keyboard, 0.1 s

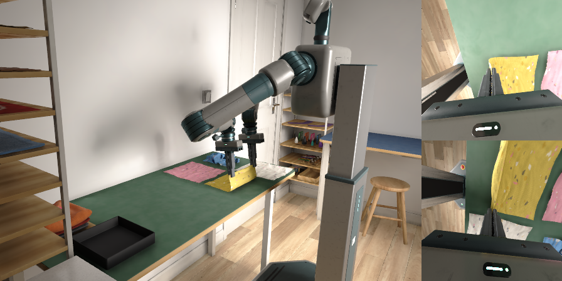R 237 532 1659, 12 99 -10, -80 15 58, 3. L 111 532 1497, 12 99 -10, -79 15 59, 3. Base. Camera 1396, 1 24 97, 100 -2 0

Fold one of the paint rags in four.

R> a8 w6 k1 l1 L> a8 w6 k1 l1
